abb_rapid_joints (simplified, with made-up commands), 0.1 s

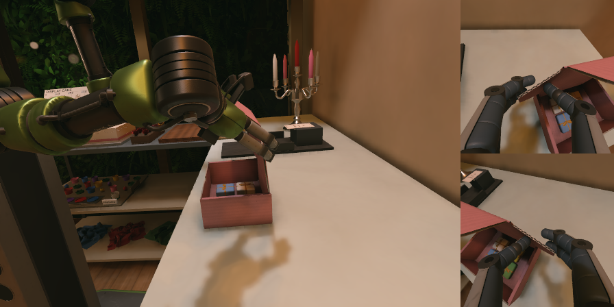R joints 8 19 84 65 -102 40, 656 -121 189, 56 53 -64, 64 -77 -8, 20, tips 0 -19 146, 12 15 147, -12 20 147. L joints 8 0 107 59 -80 54, 607 156 186, 75 -22 -62, -22 -97 7, 19, tips 0 18 145, 12 -12 146, -12 -23 147. Torso joints 740. Base. Camera 671 -584 331, -16 94 -31, 99 14 -8
T_ROB_R: MoveAbsJ [8.3,18.7,84.1,65.5,-101.9,40.0], v10, fine, tool0;
T_ROB_R: g_MoveTo 19.7;
T_ROB_R: Set_thumb [0.0,-19.3,145.8];
T_ROB_R: Set_index [11.5,14.8,146.6];
T_ROB_R: Set_middle [-11.5,20.3,147.1];
T_ROB_L: MoveAbsJ [8.1,-0.1,106.9,59.4,-79.7,54.3], v10, fine, tool0;
T_ROB_L: g_MoveTo 18.6;
T_ROB_L: Set_thumb [0.0,18.4,145.3];
T_ROB_L: Set_index [11.5,-11.7,146.4];
T_ROB_L: Set_middle [-11.5,-22.9,147.2];
Set_torso [739.9];
Set_base [0.0,0.0,0.0];

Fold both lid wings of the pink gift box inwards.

T_ROB_R: MoveAbsJ [6.7,11.0,93.7,64.0,-91.1,46.0], v400, fine, tool0;
T_ROB_R: g_MoveTo 18.1;
T_ROB_R: Set_thumb [0.0,-20.4,145.7];
T_ROB_R: Set_index [11.5,9.8,146.7];
T_ROB_R: Set_middle [-11.5,19.4,145.9];
T_ROB_L: MoveAbsJ [1.2,-7.0,112.1,52.5,-61.6,62.1], v300, fine, tool0;
T_ROB_L: g_MoveTo 16.1;
T_ROB_L: Set_thumb [0.0,18.8,145.4];
T_ROB_L: Set_index [11.5,-7.7,146.4];
T_ROB_L: Set_middle [-11.5,-20.5,146.5];
